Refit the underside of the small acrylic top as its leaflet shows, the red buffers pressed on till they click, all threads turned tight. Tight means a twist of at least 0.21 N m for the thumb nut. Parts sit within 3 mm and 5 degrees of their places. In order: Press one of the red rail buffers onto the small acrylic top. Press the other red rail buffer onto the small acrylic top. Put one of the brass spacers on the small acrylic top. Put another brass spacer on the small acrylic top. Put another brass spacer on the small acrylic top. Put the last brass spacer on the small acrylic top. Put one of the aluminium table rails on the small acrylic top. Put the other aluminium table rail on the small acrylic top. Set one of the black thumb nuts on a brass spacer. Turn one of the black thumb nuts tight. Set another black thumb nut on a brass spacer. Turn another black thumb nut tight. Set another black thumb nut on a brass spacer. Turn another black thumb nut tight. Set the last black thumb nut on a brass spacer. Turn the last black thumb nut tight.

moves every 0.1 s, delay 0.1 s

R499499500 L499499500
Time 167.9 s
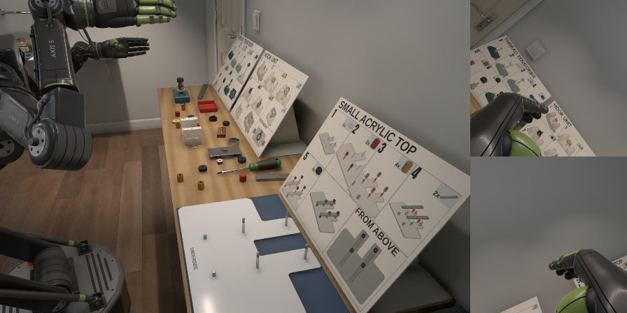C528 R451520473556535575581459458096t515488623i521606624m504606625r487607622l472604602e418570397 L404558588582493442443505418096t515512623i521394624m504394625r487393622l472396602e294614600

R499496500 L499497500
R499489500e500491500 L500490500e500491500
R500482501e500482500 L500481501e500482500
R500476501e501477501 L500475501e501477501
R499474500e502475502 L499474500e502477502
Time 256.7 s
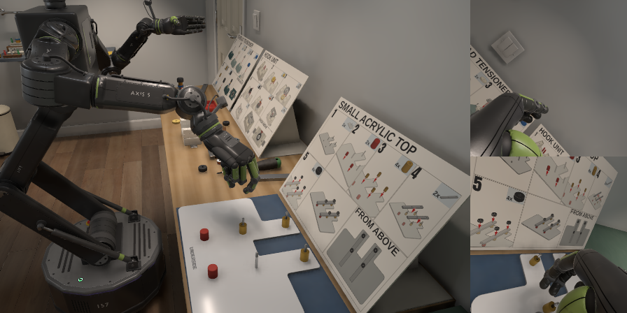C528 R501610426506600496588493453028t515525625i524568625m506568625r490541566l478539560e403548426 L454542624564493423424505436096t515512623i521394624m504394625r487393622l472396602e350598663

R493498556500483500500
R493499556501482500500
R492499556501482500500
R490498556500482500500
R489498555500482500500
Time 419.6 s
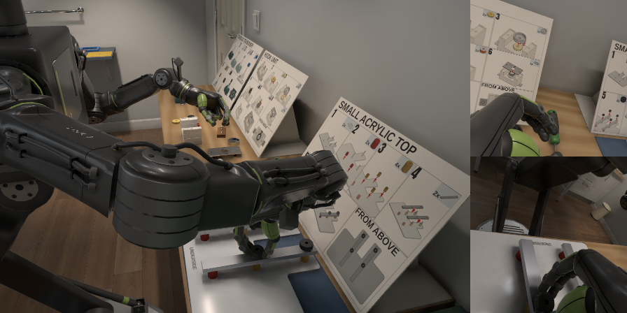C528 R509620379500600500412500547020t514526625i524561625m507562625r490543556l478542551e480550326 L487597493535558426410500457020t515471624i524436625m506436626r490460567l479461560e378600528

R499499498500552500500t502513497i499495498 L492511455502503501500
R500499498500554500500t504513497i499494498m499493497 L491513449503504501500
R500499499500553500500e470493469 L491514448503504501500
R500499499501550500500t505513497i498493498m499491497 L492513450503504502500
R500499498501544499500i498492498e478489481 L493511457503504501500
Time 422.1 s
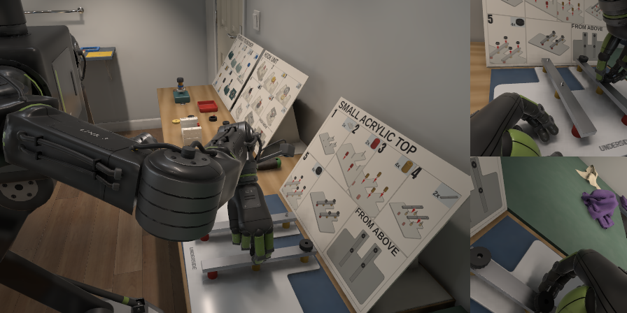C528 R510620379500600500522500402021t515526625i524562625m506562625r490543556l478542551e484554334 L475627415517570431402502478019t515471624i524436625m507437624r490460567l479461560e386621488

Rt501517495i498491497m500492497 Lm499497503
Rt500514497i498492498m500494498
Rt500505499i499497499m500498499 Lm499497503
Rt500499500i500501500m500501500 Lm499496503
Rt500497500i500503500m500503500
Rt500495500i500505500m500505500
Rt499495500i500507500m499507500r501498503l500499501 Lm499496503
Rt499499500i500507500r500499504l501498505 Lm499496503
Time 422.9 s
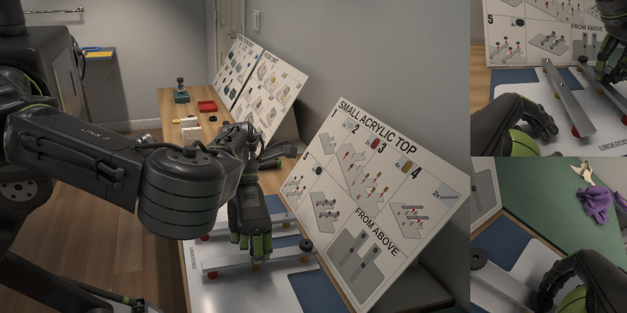C528 R510620379499600500520500402026t516524625i524565625m507565625r489543557l478542551e484554335 L475626415517570431402502478019t515471624i524436625m507437625r490460567l479461560e386621488

Ri500503500r500498506l500499504 Lm499495503
R500499501500497499500m500501500l500499503e501494500
R500497501500479499500r500500503l501498503e499482493 Lm498495503
R499494501500459499500r500500502l501498503e493477481 L498506500
R498494501500449499500r500500502e486482472
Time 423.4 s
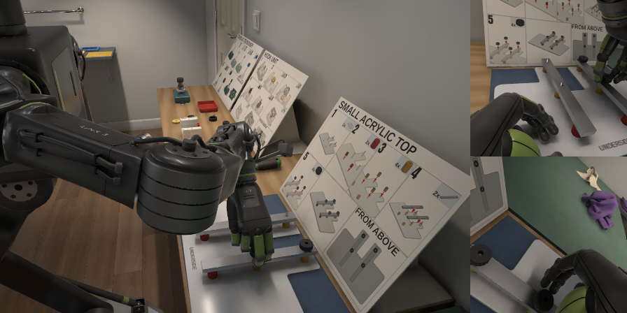C528 R510620379500600500533500405033t515523625i524571625m506570625r490541563l478539556e484551334 L475626415517570431402502478019t515471624i524436625m506436625r490460567l479461560e386621488

R498497500500447500500r500500502e479489465 L498506501
R500498499499447499500r500500502l500501501 Lm499495503
R500499499500447499500r500499501
R500499500500447499500l500501501
R500498499500447499500 Lm500495503
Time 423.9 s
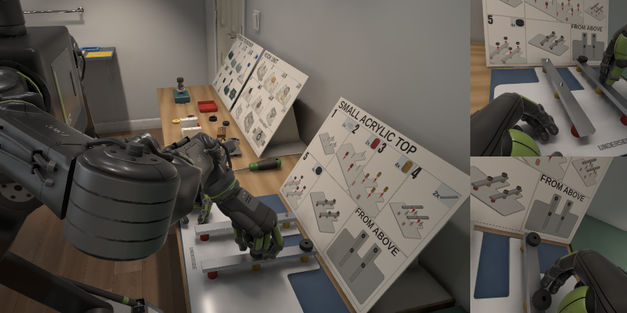C528 R509619379499600500597501475033t515523625i524570625m506570625r490541566l478539559e472544315 L475626415517570431402502478020t515471624i524436625m506436625r490460567l479461560e386621488

R500498499500452499500e468493473 Le498500500
R500499499500459500500
R501499500500462500500
R502499500501468500500
R502499500501472499500
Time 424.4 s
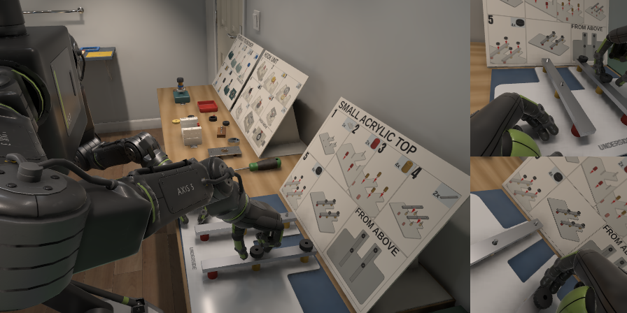C528 R508619379499600499581502558033t515523625i524571625m506571625r490540566l478539559e458541302 L475626415517570431402502478020t515471624i524436625m506436625r490460567l479461560e386621488

R501499500500474499500e502490502
R501499500499474500500e505496504
R501500501499473500500
R499501501500472500500e504513502 Le500501499
R500499501500472500500e505517503 Le499498500
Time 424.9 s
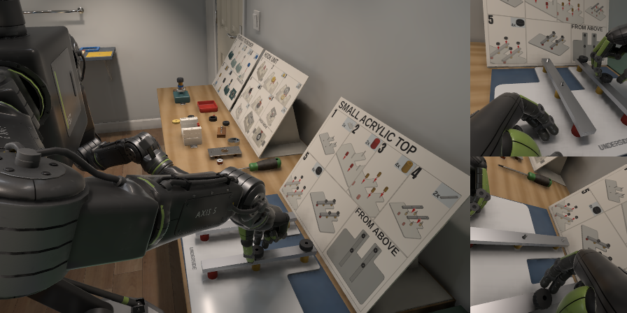C528 R509619378500600499543501590033t515523625i524571625m506571625r490540566l478539559e459539303 L475626415517570431402502478020t515471624i524436625m506436626r490460567l479461560e386622488

R500499500500469500500e509518507 Le498499500
R500499501500459500500
R500500502500450500500
R500500502500447499500
R500500502500446499500
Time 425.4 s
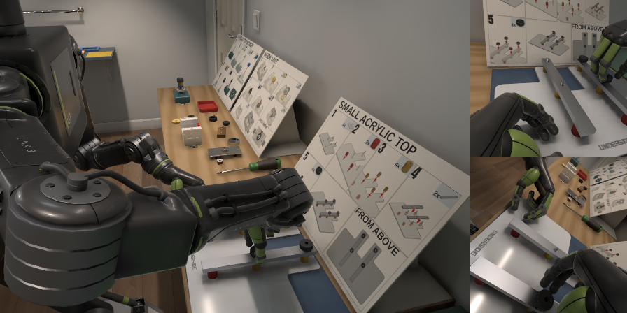C528 R509619378500600499474501597033t515523625i524571625m506571625r490540566l478539559e467548310 L475626415517570431402502478020t515471624i524436625m506436626r490460567l479461560e386621488

R500500502500446500500 Lm499495502
R500500501499453500500e526500535
R500500500499473500500
R500499500
R500499500499499499500
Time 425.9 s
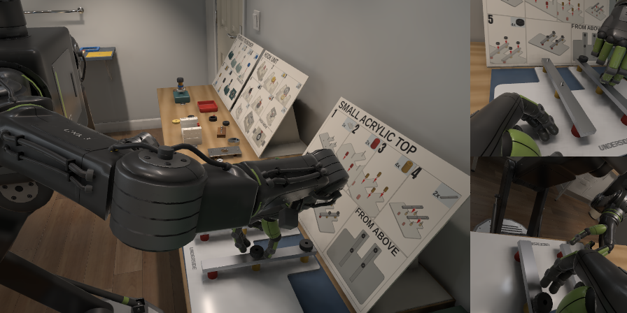C528 R510619379500600501411499545033t515523625i524571625m506571625r490540566l478539559e480550326 L475626415516570431402501478019t515471624i524436625m506436625r490460567l479461560e386622488

hold
hold
hold
Rt500503500i500498500m500498500 Lm499495503
Rt500506500i500495500m500495500
hold
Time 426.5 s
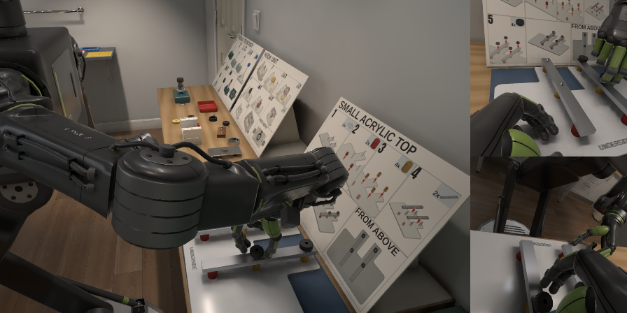C528 R510619379500600500410500545031t515524625i524570625m506570625r490540566l478539559e480550326 L475626415517570431402501478020t515471624i524436625m506436625r490460567l479461560e386622488

Rt500506500i500495500m500495500
Rt500503499i500499500m500499500
Rt501513497i499496499m500495498r500501499l501500499
Rt502522493i498492497m500491496r500500497l501500497
R499500500500516500500t502524492i498490497m499490496
R498499500500538501500t503525491i499489496m499488495r500500497
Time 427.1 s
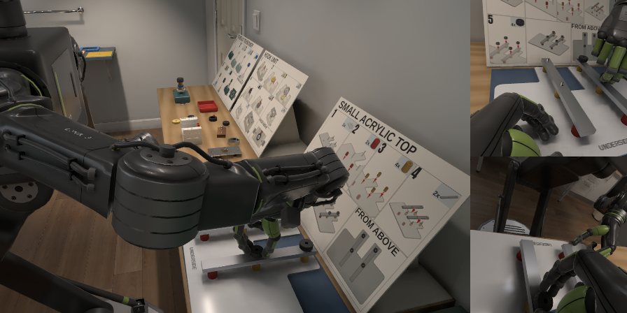C528 R510619379501600500412501547020t515529624i523564625m506565625r490540564l479539557e480550326 L475626415517570431402501478019t515471624i524436625m506436625r490460567l479461560e386622488

R498499500500550501500r500500497l501501498
R499498500500553500500i499489497l501501498e469495464
R499498500500553500500t503523492i498490497r500500497l500501498
R499499500501552500500
R499499499501547500500t502521493m500488496r500501497l500500498e473492477
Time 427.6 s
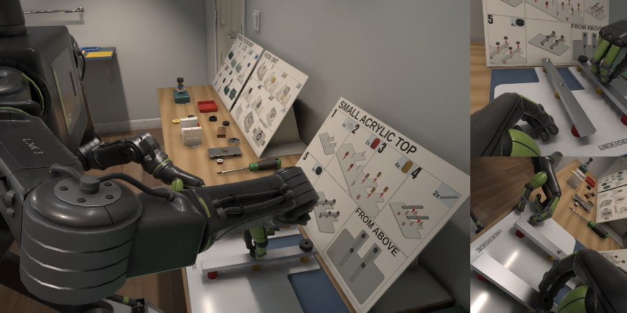C528 R509619379500600499486501599019t515531624i524564625m506565625r490540560l479540554e467548309 L475626415517570431402501478020t515471624i524436625m506436625r490460567l479461560e386621488

R500498499500538500500t502520493i498490497m500489496l500501498
R500499500500533500500t502518494r500501498
R500499499500531499500t502517494r500501498l500501498
R500499499500531499500t502516495i499490497m500489496
R500499499500530500500r500501499
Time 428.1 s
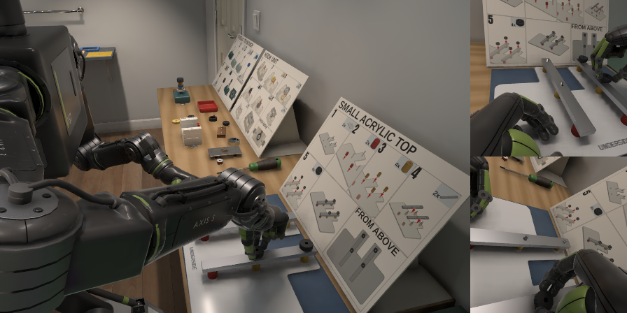C528 R509619379500600500552501586020t515531624i524565625m506566625r490541557l478541551e457545301 L475626415517570431402501478020t515471624i524436625m506436625r490460567l479461560e386621488

R500499499500530500500r499501499
R500499499499533500500r499502499
R500500499499536500500
R500499500500538500500
R500499499500544500500
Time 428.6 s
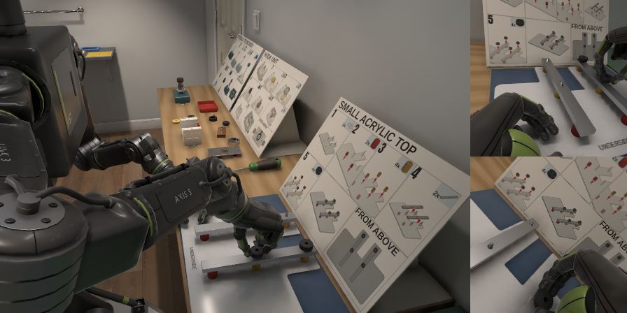C528 R509619379499600500592501540020t516531624i524565625m506566625r490543556l478542551e457548302 L475626415517570431402501478020t515471624i524436625m506436625r490460567l479461560e386621488

R500500500500550500500t500515495e532510528
R500500500499553501500
R500500500499554501500i498491497m500490496
R500500499499555501500e532515541
R499500499499554501500t500517494i498491497
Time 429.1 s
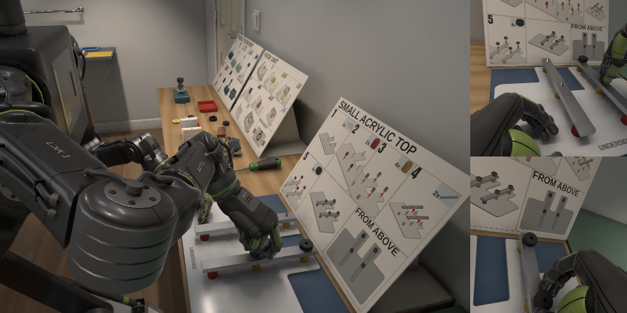C528 R510619380500600501586501449020t516530624i524564625m506565625r490543556l478542551e473554316 L475626415517570431402501478020t515471624i524436625m506436625r490460567l479461560e386621488

R498501500500553502500t500517495e524502539
R498501500500552502500t500521493i498490497m499490496e522486535 Lm500494502
R498500500499535501500t500521493i498489497m499489496e514485522
R498500500499513501500t500522493
hold
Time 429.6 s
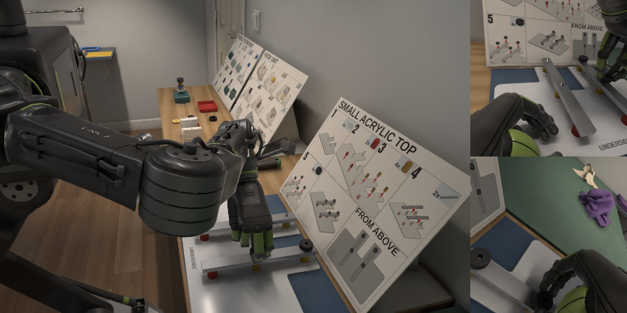C528 R510619379500600500521500402020t516530624i524564625m506565625r490543556l478542551e484553335 L475626415516570431402501478019t515471624i524436625m507436625r490460567l479461560e386621488

R497500499500500500500
Lm499494503
Rt500520493i498490497m500490496
Rt499516495i498492498m500492497 Lm499494504
Rt500507498i499496499m500497499
Rt500499500i500501500m500501500
Rt500497500i500503500m500503500 Lm499493503
Rt499496500i500504500m500504500
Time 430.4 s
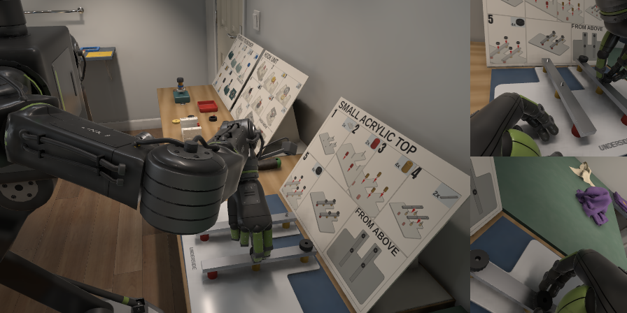C528 R510619379500600500519500402021t517529624i524565625m506565625r490543556l478542551e485553335 L475626415516570431402501478019t515471624i524436625m507436625r490460567l479461560e386621488

R499500500t499496500i500503500m500504500
Ri500502500m500502500
Rr500498502l500499502
R501499500501498500500r500499504l500499503
R501499501500482500500t499499500m500501500r500498507l501498506e499485494 Lm498494503
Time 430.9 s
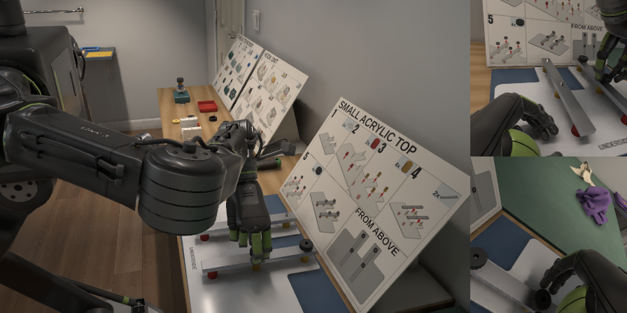C528 R509619379500600500520500402030t516524624i524569625m506569625r490543556l478541551e485553335 L475626415517570431402501478020t515471624i524436625m506435625r490460567l479461560e386621488

R501498501500461499500l500500504
R500498500500449499500r500500504l500500502e487482474
R499499499500447499500r500500502l500500502 Lm499494503
R499498500500446499500r500500502
R499498500500446499500
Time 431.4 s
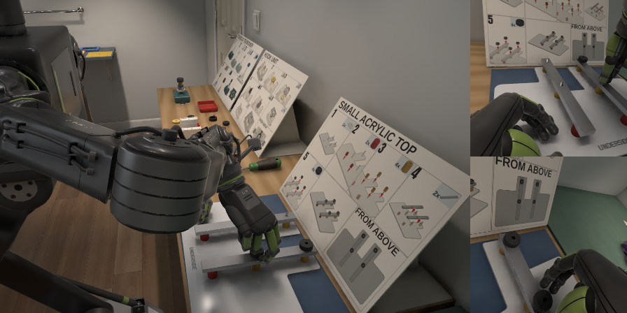C528 R510619379499600500578501437032t515523624i524570625m506570625r490541563l478540556e479545324 L475626415517570430402502478020t515471624i524436625m506435625r490460567l479461560e386621488

R500499499500446499500r500500502l501500501
R500499499500447499500l501500501 Lm500494503
R500498499500452499500r500499501
R501499500500458499500l500500501e478492483 Le499500501
R501499500500462499500
